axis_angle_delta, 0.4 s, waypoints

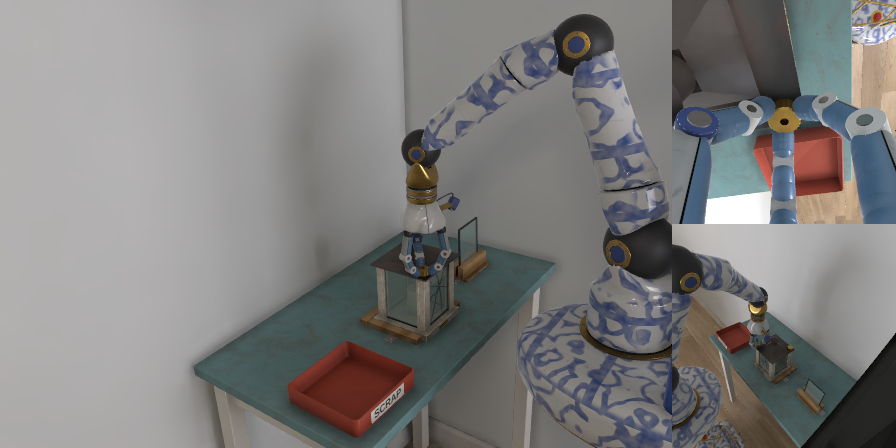R 450 45 168, 0 1 -100, -74 67 1, 17, tips 0 -16 146, 15 8 146, -15 8 146. Base. Camera -168 1001 773, 61 -69 -40, -77 -64 -7

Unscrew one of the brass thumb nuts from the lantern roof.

position: -0.1 0.1 0.1; rotation: 0.00 0.00 1.00 44.0; gripper: 1.9; thumb: 0.0 -0.1 0.0; index: 0.1 0.0 0.0; middle: -0.1 0.1 0.0
base: 0.0 0.0 0.0
